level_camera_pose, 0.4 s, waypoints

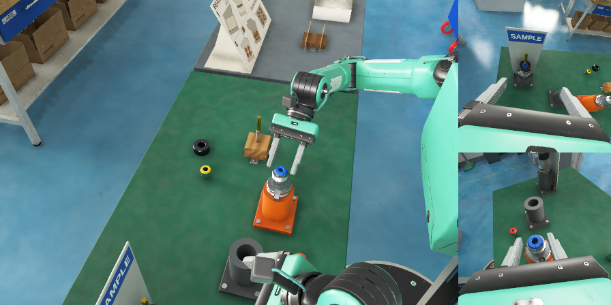R 115 751 655, -34 60 -73, -90 1 43, 50. L -1 582 251, -65 68 33, 43 -4 90, 110. Base. Camera 943, -1 73 68, 100 2 0
R529688414466560427410501543050 L500645313435568533543496590110 B500500500

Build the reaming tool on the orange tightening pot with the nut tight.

R531680424466562429410501544050 L500645313435568533543497590110
